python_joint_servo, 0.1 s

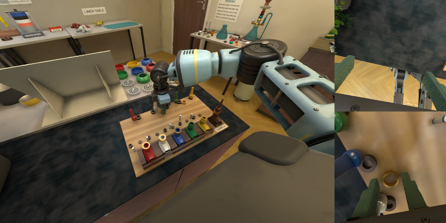R joints 131 35 -109 86 -84 75 -30, 588 -211 35, 0 0 -100, -98 18 0, 36. L joints 153 58 -93 116 113 -101 60, 438 272 261, 0 0 -100, 0 -100 0, 110. Torso joints 278. Base. Head -29 48. Camera 222 -38 466, 59 -32 -74, -48 -88 0
right.servo_j([2.281, 0.608, -1.901, 1.509, -1.475, 1.305, -0.518])
right.gripper.move(0.036)
left.servo_j([2.672, 1.007, -1.629, 2.026, 1.967, -1.771, 1.052])
left.gripper.move(0.110)
torso.move(0.278)
base.move(0.000, 0.000, 0.000)
head.move(-0.504, 0.837)

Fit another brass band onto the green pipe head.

right.servo_j([2.266, 0.606, -1.904, 1.503, -1.482, 1.292, -0.521])
